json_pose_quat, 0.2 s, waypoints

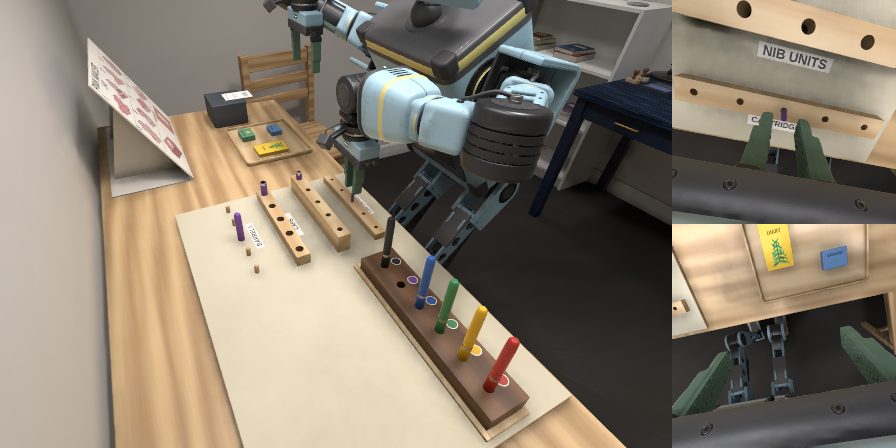R 340 -208 244, 0 0 -100, 0 -100 0, 110. L 384 137 73, 1 -1 -100, -1 -100 1, 24. Base. Camera 759 741 534, -38 -68 -63, -88 47 2
{"right": {"position": [0.340, -0.208, 0.244], "rotation": [0.000, 1.000, 0.000, 0.000], "gripper": 0.110}, "left": {"position": [0.384, 0.137, 0.073], "rotation": [0.003, 1.000, -0.006, 0.003], "gripper": 0.024}, "base": [0.000, 0.000, 0.000]}

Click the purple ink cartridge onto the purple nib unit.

{"left": {"position": [0.384, 0.137, 0.059], "gripper": 0.022}}
